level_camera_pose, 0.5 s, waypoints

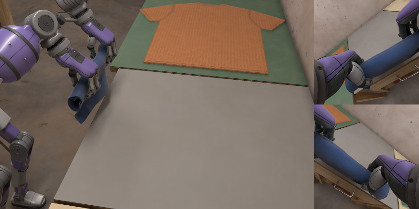R -208 558 769, -9 100 2, 98 10 -16, 15, tips 15 28 124, 21 58 125, 4 58 125, -13 54 122. L -183 557 934, -9 100 2, -98 -9 16, 20, tips 15 -26 125, 21 -61 126, 4 -61 125, -13 -54 122. Base. Camera 1508, 0 62 78, 100 -1 0
R448639442491600502598510484015t500500500i500500500m500500500r500500500 L454639484491600502402491516020t500500500i500500500m500500500r500500500 B500500500

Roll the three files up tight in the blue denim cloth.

R433651445484599502597517484013t501501499i500499499r500499500 L440651486484599503403483516005t500496499i500503499m500501499
